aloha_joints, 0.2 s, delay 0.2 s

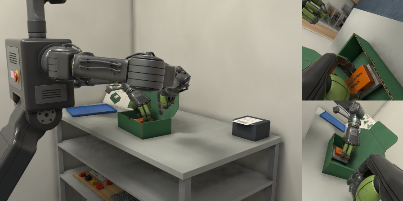R joints 88 73 -98 111 126 -40 -54, 431 -204 138, 10 26 -96, 33 90 28, 0, tips 21 44 80, 18 47 124, 6 43 74, -10 41 67, -22 39 60. L joints 60 33 -71 99 76 -54 -38, 477 10 55, 26 -6 -96, 2 100 -6, 39, tips 15 -19 124, 24 -73 125, 7 -73 125, -10 -43 56, -22 -41 51. Torso joints 433. Base. Camera -295 -1203 442, 55 81 -20, 83 -56 0
[1.051, 0.569, -1.231, 1.735, 1.323, -0.943, -0.656, 0.40, 0.015, -0.019, 0.124, 0.024, -0.073, 0.125, 0.007, -0.073, 0.125, -0.010, -0.043, 0.056, -0.022, -0.041, 0.051, 1.529, 1.279, -1.702, 1.940, 2.208, -0.697, -0.937, 0.00, 0.021, 0.044, 0.080, 0.018, 0.047, 0.124, 0.006, 0.043, 0.074, -0.010, 0.041, 0.067, -0.022, 0.039, 0.060, 0.433, 0.000, 0.000, 0.000]

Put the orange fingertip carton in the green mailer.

[1.042, 0.566, -1.235, 1.728, 1.319, -0.935, -0.663, 0.27, 0.015, -0.018, 0.124, 0.024, -0.074, 0.125, 0.006, -0.074, 0.125, -0.010, -0.043, 0.056, -0.021, -0.041, 0.051, 1.528, 1.278, -1.702, 1.939, 2.209, -0.697, -0.938, 0.00, 0.021, 0.044, 0.080, 0.018, 0.047, 0.125, 0.006, 0.043, 0.074, -0.010, 0.040, 0.067, -0.022, 0.039, 0.060, 0.433, 0.000, 0.000, 0.000]
